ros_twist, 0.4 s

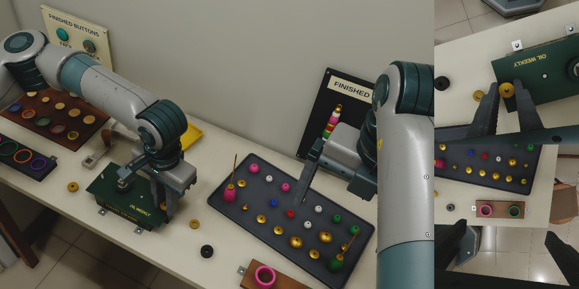R 523 -475 292, 0 0 -100, 0 -100 0, 128. L 496 -145 60, 0 0 -100, 3 100 0, 23. Camera 136 -456 822, 57 32 -76, 55 -83 7

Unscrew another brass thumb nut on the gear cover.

right_twist: {linear: {x: 0.000, y: 0.000, z: 0.000}, angular: {x: 0.00, y: 0.00, z: 0.00}}
right_gripper: {position: 0.128}
left_twist: {linear: {x: 0.000, y: -0.001, z: 0.000}, angular: {x: 0.00, y: 0.00, z: 2.18}}
left_gripper: {position: 0.000}
